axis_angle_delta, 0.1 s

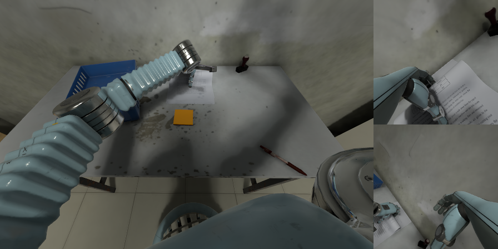R 494 -368 410, 0 0 -100, 100 0 0, 108, tips 16 23 126, 25 155 127, 7 155 127, -11 156 122, -28 156 103. L 693 -219 18, 0 0 -100, -94 34 0, 81, tips 16 -43 128, 25 -139 128, 6 -141 127, -11 -139 122, -27 -142 107. Camera 190 -24 394, 54 -19 -82, -33 -94 0

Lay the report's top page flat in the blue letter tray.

right position: 0.0 0.0 0.0
left position: -0.1 0.0 0.0; rotation: 0.67 0.74 0.00 0.1; gripper: 7.0; thumb: 0.0 -0.5 0.0; index: 0.0 0.6 0.0; middle: 0.0 0.4 0.0; ring: 0.0 0.4 0.0; little: 0.0 0.5 0.0
